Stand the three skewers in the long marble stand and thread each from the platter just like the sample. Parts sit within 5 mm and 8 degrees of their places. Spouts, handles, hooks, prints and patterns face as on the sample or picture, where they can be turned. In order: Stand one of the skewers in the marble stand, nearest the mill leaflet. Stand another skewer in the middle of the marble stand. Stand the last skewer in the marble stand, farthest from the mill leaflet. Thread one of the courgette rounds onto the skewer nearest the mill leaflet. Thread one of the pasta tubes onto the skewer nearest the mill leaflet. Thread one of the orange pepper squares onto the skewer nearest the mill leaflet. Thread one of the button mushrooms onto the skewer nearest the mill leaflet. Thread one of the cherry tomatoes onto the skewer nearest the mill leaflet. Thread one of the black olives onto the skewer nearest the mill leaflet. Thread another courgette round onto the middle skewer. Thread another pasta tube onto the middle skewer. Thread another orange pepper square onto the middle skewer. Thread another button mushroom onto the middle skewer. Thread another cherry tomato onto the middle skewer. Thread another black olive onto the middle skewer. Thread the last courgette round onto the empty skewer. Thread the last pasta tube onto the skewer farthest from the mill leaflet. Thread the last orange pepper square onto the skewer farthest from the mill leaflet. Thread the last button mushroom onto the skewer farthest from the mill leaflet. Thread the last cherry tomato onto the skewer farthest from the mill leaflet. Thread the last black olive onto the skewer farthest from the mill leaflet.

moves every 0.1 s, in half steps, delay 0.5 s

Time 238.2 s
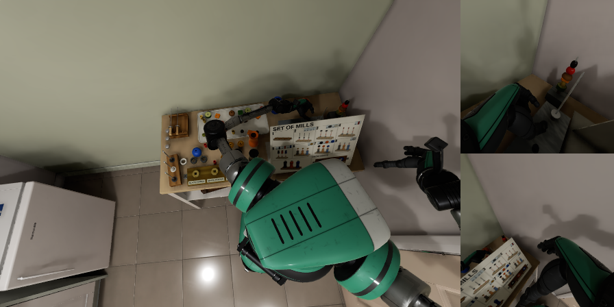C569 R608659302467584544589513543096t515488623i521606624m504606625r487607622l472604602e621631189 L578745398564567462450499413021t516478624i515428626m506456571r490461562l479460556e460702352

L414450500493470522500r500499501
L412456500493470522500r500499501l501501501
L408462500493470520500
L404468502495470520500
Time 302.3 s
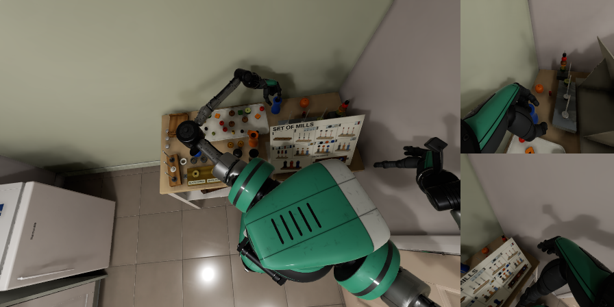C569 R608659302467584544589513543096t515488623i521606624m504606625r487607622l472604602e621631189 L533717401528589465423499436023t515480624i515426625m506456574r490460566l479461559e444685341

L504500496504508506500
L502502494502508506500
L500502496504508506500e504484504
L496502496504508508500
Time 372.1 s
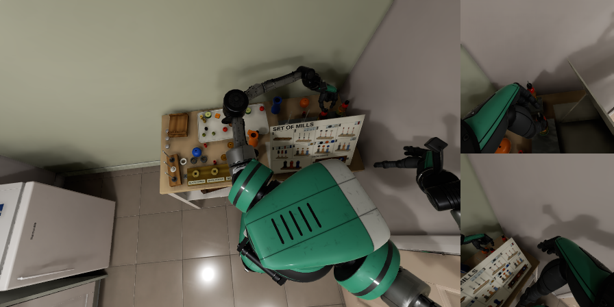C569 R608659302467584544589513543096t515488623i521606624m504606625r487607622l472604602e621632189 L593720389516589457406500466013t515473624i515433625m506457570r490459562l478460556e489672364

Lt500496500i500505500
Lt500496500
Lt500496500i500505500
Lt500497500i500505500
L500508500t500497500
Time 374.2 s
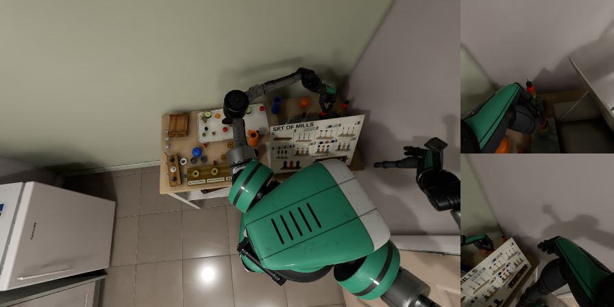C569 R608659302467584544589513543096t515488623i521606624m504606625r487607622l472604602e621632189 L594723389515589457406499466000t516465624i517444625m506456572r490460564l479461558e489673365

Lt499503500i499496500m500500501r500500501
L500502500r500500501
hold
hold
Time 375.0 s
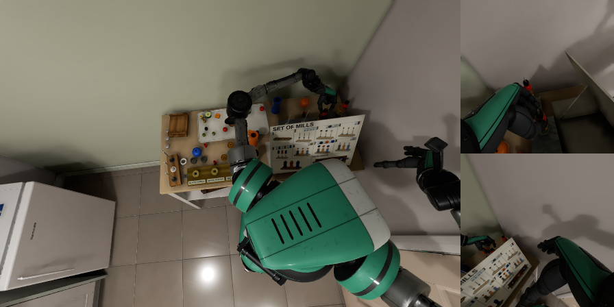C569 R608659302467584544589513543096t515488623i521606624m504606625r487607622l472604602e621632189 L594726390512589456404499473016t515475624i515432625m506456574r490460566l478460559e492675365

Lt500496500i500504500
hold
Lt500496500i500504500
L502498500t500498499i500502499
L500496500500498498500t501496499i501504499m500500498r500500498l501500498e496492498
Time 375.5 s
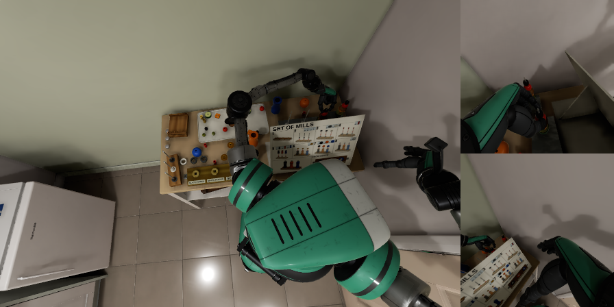C569 R608659302467584544589513543096t515488623i521606624m504606625r487607622l472604602e621632189 L594726390512589456404499472009t515470624i515435625m506456574r490460566l478460559e492675365

L498496500500488498500t501495499i501505499m500500497r500500497
L498496500500478500500m500500497l500500497
L498498498500474500500m500500497r500500497
L496498500500474500500t500495499m500500497l500499498
L496500500500474500500r500499498
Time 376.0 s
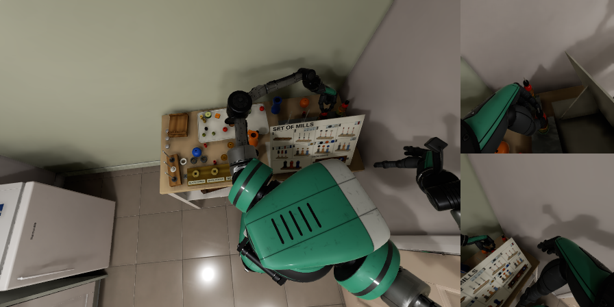C569 R608659302467584544589513543096t515488623i521606624m504606625r487607622l472604602e621632189 L594726390512589456404499472007t515469624i515437625m506456574r490460566l478460559e492675365

L498500500500476500500
L500500498500484500500
hold
L500502500
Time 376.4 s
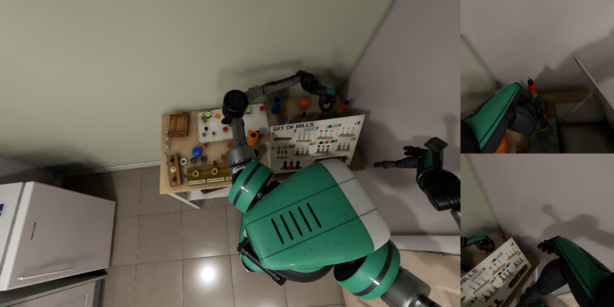C569 R608659302467584544589513543096t515488623i521606624m504606625r487607622l472604602e621632189 L594725390519589458409500458006t515468624i516438626m506456570r490460562l478460556e488673365

L500504500
L500504500
hold
hold
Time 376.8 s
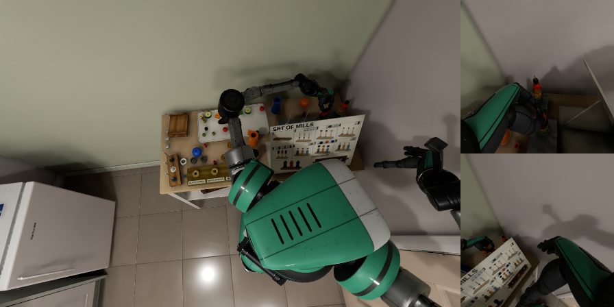C569 R608659302467584544589513543096t515488623i521606624m504606625r487607622l472604602e621632189 L594725390525589461416500445006t515468624i516438626m507456568r490459561l479459555e485670363

L496500498
L494500496
L496496496
L498494498500498500500
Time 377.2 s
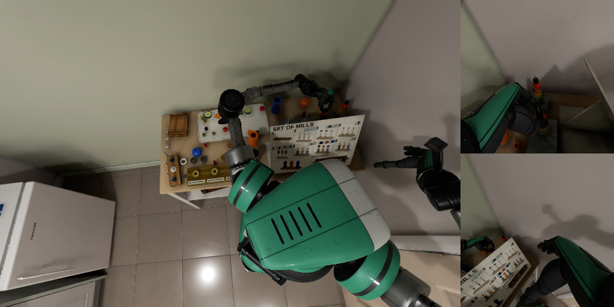C569 R608659302467584544589513543096t515488623i521606624m504606625r487607622l472604602e621632189 L594726390525589462416500445006t515468624i516438626m507456568r490459561l479459555e485670363

L500494498500490500500e494482494
L500496498500480500500
L498498498500476500500
L498500498500474500500e490488494
L498500498500474500500e490496496
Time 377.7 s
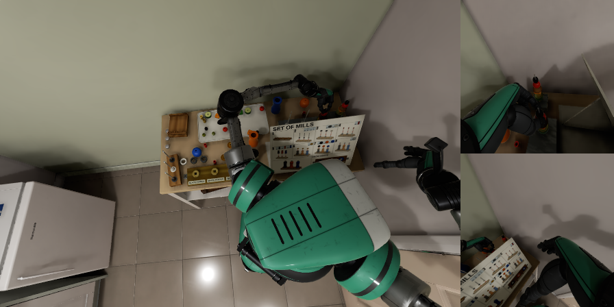C569 R608659302467584544589513543096t515488623i521606624m504606625r487607622l472604602e621632189 L593725389525589462416500445006t515468624i516438626m507456568r490459561l479459555e484670363

L500498498500476500500
L500498500500486500500e496496498
Lt502495499m500500499
L500504500
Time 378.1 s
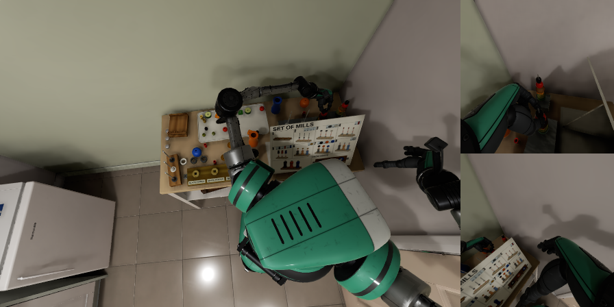C569 R608659302467584544589513543096t515488623i521606624m504606625r487607622l472604602e621631189 L593725389529589465423500436006t515468624i516438626m507456568r490459561l479459555e483665362

L500504500e500508502
Le498510502
hold
hold
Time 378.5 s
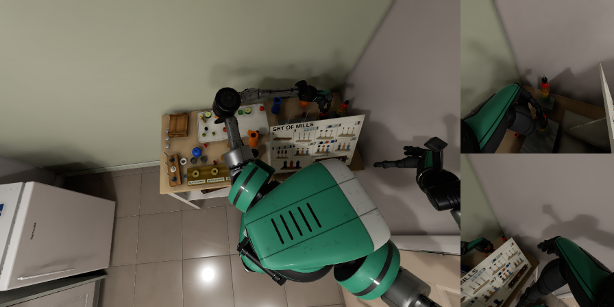C569 R608658302467584544589513543096t515488623i521606624m504606625r487607622l472604602e621631189 L593725389535589470434500424006t515468624i516438626m507456568r490459561l479459555e481665361

hold
Lt500498499i500502499
Lt500501500i500501500
L500500500500506500500i500499500
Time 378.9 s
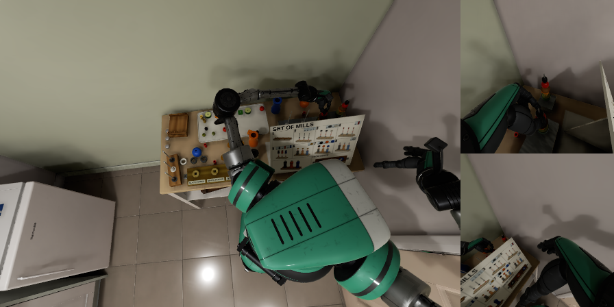C569 R608659302467584544589513543096t515488623i521606624m504606625r487607622l472604602e621632189 L593725389534589470434500425006t516468625i516438626m507456568r490459561l479459555e481666362

L500500500500514500500t500501500i500498500
L500500502500520500500t500502500i500497500
L502500502498524500500t500503500i500497500
L502506502498526498500t500508500i500492500m500500502r500500502l500500502
L502514500500524498500t500513500i500488500m500501504r500501503
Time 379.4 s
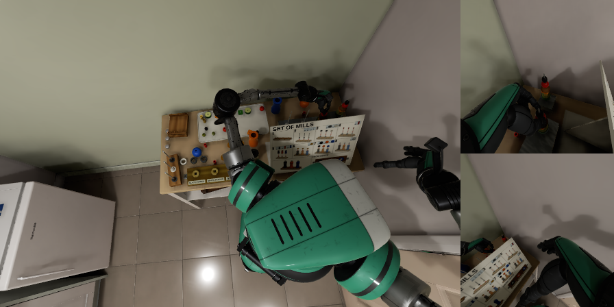C569 R608659302467584544589513543096t515488623i521606624m504606625r487607622l472604602e621632189 L593725389534589470434500425007t516469625i516437626m507456568r490459561l479459555e481666362

L500520502500522500500t499511500i499490500m500500505r500501504
L502524502500518500500m500500504r500500502l500500502
L502530502m500500503r500500502
L500534500
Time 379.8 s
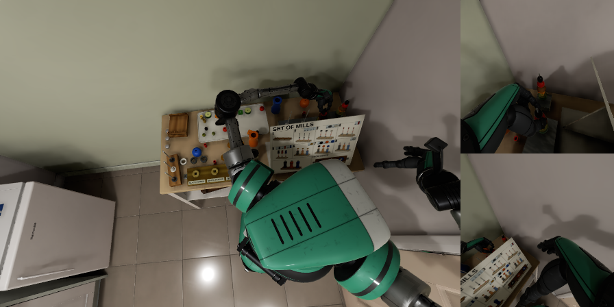C569 R608659302467584544589513543096t515488623i521606624m504606625r487607622l472604602e621632189 L593726389529589464423499436011t516472625i516434626m507456568r490459561l479459555e481669363

L498536500500500500500l500501501
L500538500l501501501e506508502
L500534500
L500526500
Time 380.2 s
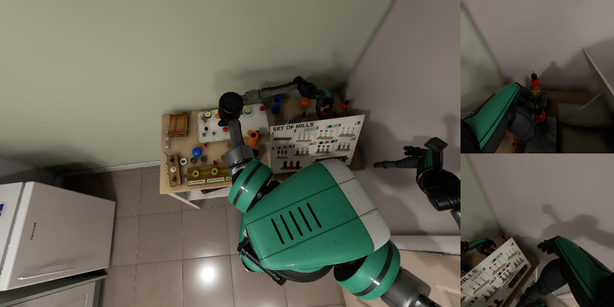C569 R608659302467584544589513543096t515488623i521606624m504606625r487607622l472604602e621632189 L593730389524588460415499448028t515483625i515423626m507456573r490460565l478459558e484675364

L500516500
hold
hold
hold
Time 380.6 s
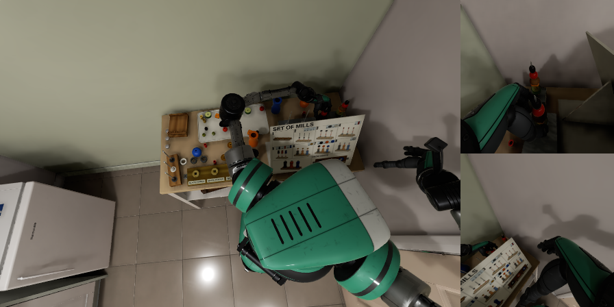C569 R608659302467584544589513543096t515488623i521606624m504606625r487607622l472604602e621632189 L593738389524588460415499448029t515484625i515423626m507457574r490460566l479460559e485678365

hold
Lt500497500i500504500
L500498502500502500500t500494500i500506500
Li500506500
Lt500495500i500506500
Lt500495500i500506500
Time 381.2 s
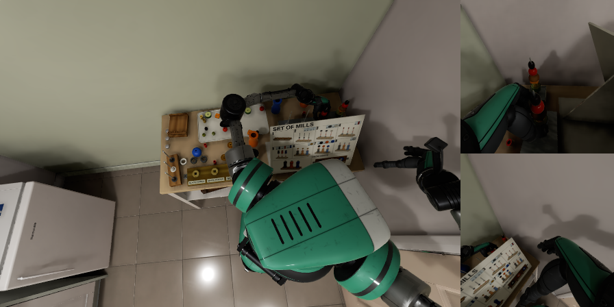C569 R608659302467584544589513543096t515488623i521606624m504606625r487607622l472604602e621631189 L593741390524588460415499448029t515484625i515423626m507457574r490460566l479460559e486679365

Lt500495500i500506500
Lt500496499i500504499
L498500500500498500500t500495498i501506498m500500497r500500498l500500498
L498500500500492500500r500500497
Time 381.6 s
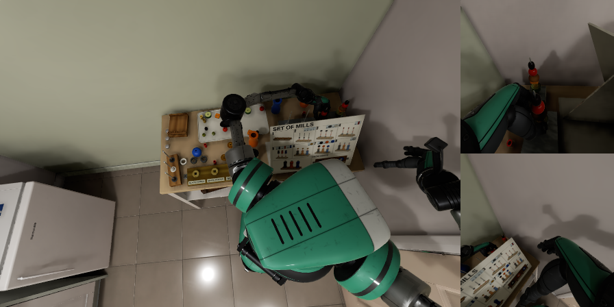C569 R608659302467584544589513543096t515488623i521606624m504606625r487607622l472604602e621631189 L593741390523588460414499449020t515478625i515429626m507457574r490460566l479460559e486679365

L498500498500484500500t500492499i501508499m500500497l500500497
L500498498500478500500i501507499m500500497r500500497
L498498498500474500500m500500497r500500497l500500498
L498500498500472500500m500500497l500499498
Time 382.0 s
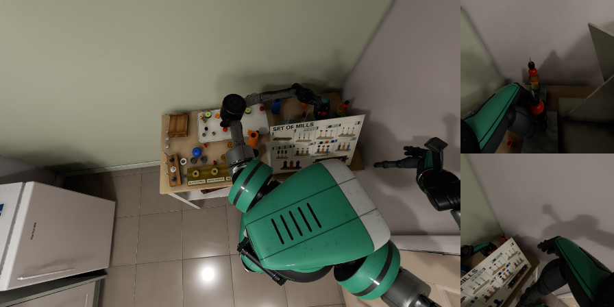C569 R608659302467584544589513543096t515488623i521606624m504606625r487607622l472604602e621631189 L593741390524588460414499448017t515477624i515432625m507457573r490460565l479460559e486679365

L498500498500474500500e496480496
Lm500499498r499499499l500499499
L500500500500494500500
hold
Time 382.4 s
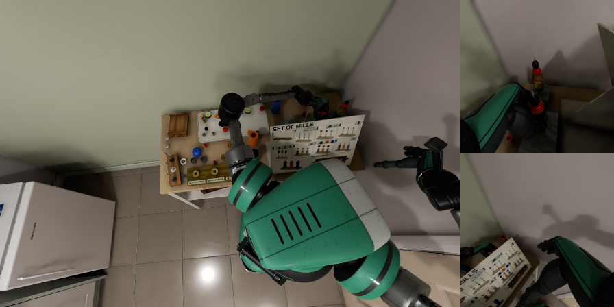C569 R608659302467584544589513543096t515488623i521606624m504606625r487607622l472604602e621631189 L593741390528588463421499438016t515476625i515433626m507456570r491460562l479460556e484677364

Lt501493499r500499499
hold
hold
hold
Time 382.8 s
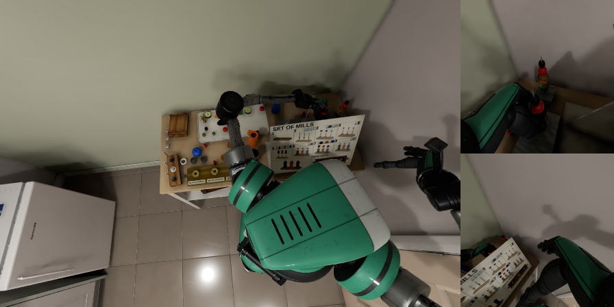C569 R608659302467584544589513543096t515488623i521606624m504606625r487607622l472604602e621632189 L593741390533588467431499428016t515476625i515433626m507456567r490460560l478459554e483673364

L500500502500512500500
L500500502500522500500
L500498500500518500500
L500498500t499495499i500505499
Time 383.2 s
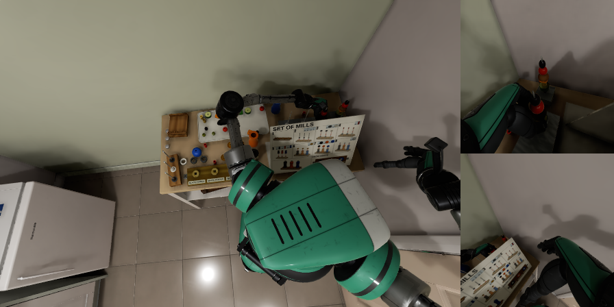C569 R608659302467584544589513543096t515488623i521606624m504606625r487607622l472604602e621632189 L593741390534588468432499427016t515476625i515433626m507456566r490459559l478459554e483672364

Lm500501501r500500501
hold
Lt500495499l501501501
hold
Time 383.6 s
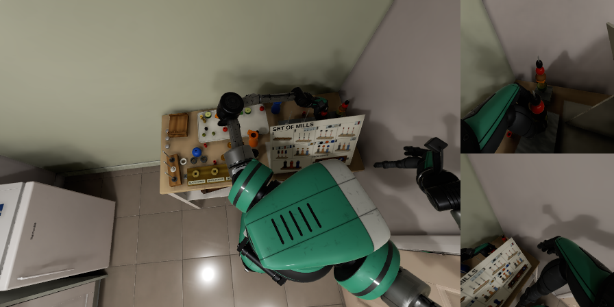C569 R608659302467584544589513543096t515488623i521606624m504606625r487607622l472604602e621632189 L593741390530589465425499434016t516475625i515433626m507456566r490459559l478459554e483675364

Lt500496499i500504499
Lt500499500i500501500l500499500
Lt500501500i500499500
Lt500501500i500499500l500499499
Lt500502500i500498500
Lt500502500i500498500
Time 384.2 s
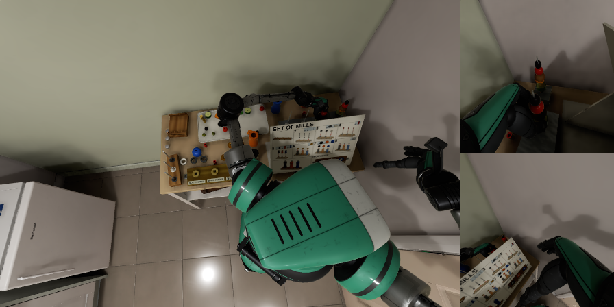C569 R608659302467584544589513543096t515488623i521606624m504606625r487607622l472604602e621632189 L593741390530589464424499435017t515476625i515432626m507456567r490459560l479459555e483676364

L498500502t500505500i500494500m500500501r500500501l500501501
L490498510t500509500i500490500m500500502r500500502
L479494523t500510500i500488500m500500505r500501504l500500502
L462488542502498500500m499500505r500501504l500500502
L445484557504494498500
L429478563508486496500i500499500m500500502r500500502l500500502e449496484
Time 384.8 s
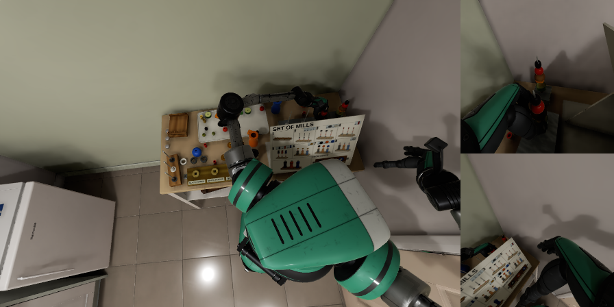C569 R608659302467584544589513543096t515488623i521606624m504606625r487607622l472604602e621632189 L593741390530589464424499435021t515479625i515429626m507457568r490459560l478459554e483676364

L417474564510480496500
L409472558512476495500m500500501l501501503
L402478550512474495500
L400480541512472493500l500501501
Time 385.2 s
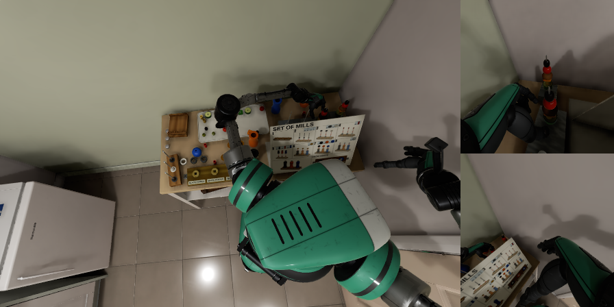C569 R608659302467584544589513543096t515488623i521606624m504606625r487607622l472604602e621632189 L585739398531589466425501434037t515489625i515417626m506457573r490460565l478459557e478678363

L395488533510470494500l500501500
L391496521506470494500
L388504511502472494500
L388512503500472494500
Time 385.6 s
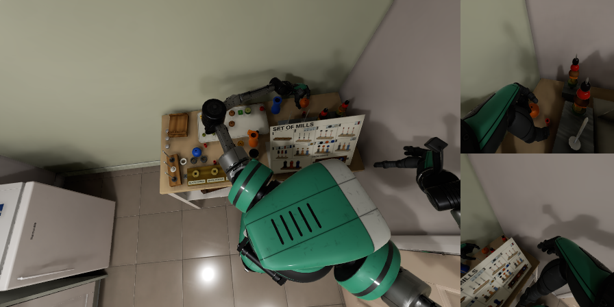C569 R608659302467584544589513543096t515488623i521606624m504606625r487607622l472604602e621631189 L569734410538590477436508424037t515489625i515417626m506457574r490460566l479460559e467677359

L390524497498472496500e443540427
L394534495494474498500e453538432
L400544497490476500500e463532440
L404552500486476503500
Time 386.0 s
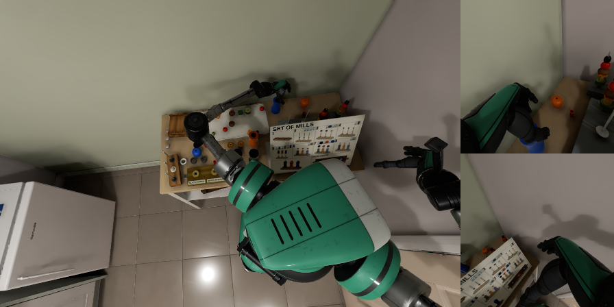C569 R608659302467584544589513543096t515488623i521606624m504606625r487607622l472604602e621631189 L547732416546589492454516412037t515489625i515417626m506457574r490460566l479461560e450682348

L408560504484478505500
L416560512484480507500
L427562513486484507500
L452554510490490504500
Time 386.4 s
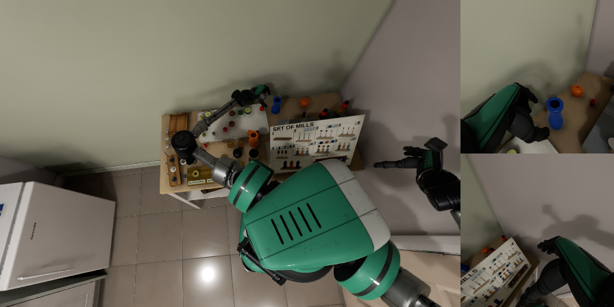C569 R608659302467584544589513543096t515488623i521606624m504606625r487607622l472604602e621632189 L523738416549587499473514405037t515489625i515417626m506457574r490460566l479461560e437690332

L478540505494496504500
L496520502
hold
hold
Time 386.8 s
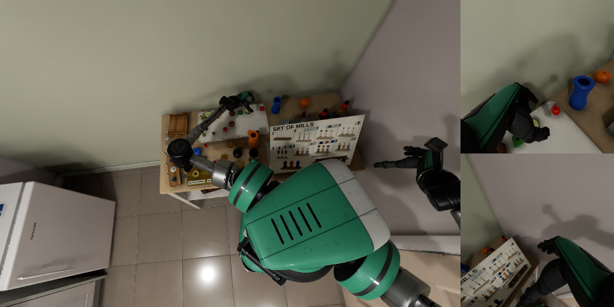C569 R608658302467584544589513543096t515488623i521606624m504606625r487607622l472604602e621632189 L503752417546589497490502401037t515489625i515417626m506457574r490460566l479461560e433692325

hold
hold
hold
hold
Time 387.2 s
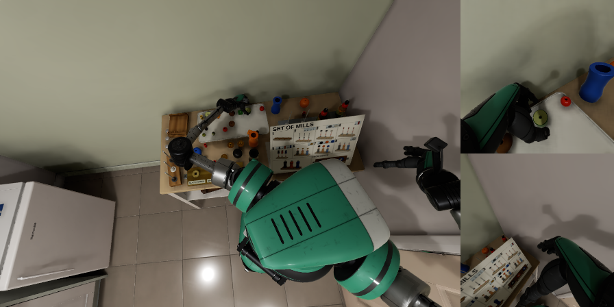C569 R608659302467584544589513543096t515488623i521606624m504606625r487607622l472604602e621632189 L500758418545589495491499400037t515489625i515417626m506457574r490460566l479461560e434692326

L500512500t500497500i500504500
L500526500
L500528500t500496500i500504500
L500520500t500497500i500506500
Lt500496500i500506500
L500502500502498500500i500507500
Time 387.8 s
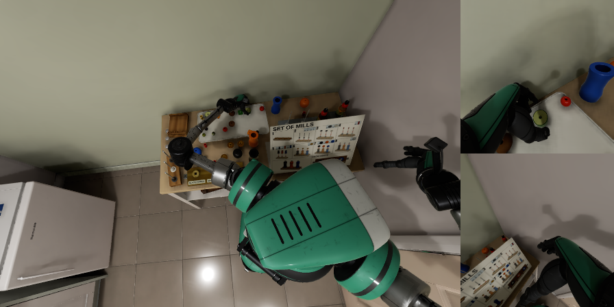C569 R608659302467584544589513543096t515488623i521606624m504606625r487607622l472604602e621632189 L500759418544589495491499400036t515489625i515418626m506457574r490460566l479461560e434692326

Lt500496500i500507500
Lt500495500i500507500
Lt500495499i500507499
Lt500494499i501507499
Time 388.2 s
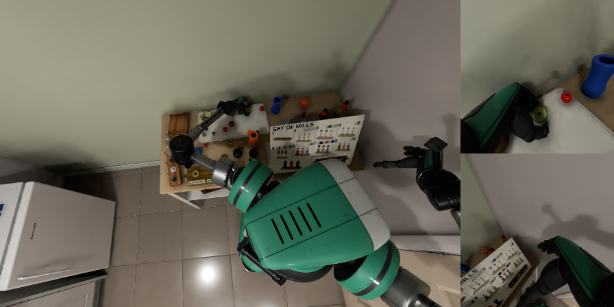C569 R608659302467584544589513543096t515488623i521606624m504606625r487607622l472604602e621632189 L500763418544589495491499400030t515485625i515424626m506457574r490460566l479461560e435691328

Lt500497499i501505499
L500496500t500495499i501506498m500500498r500500498l500499498
L500484500m500500497r500500497l501500497
L502468498500502500500t500494499i500505499m500500497r500500497l501500497
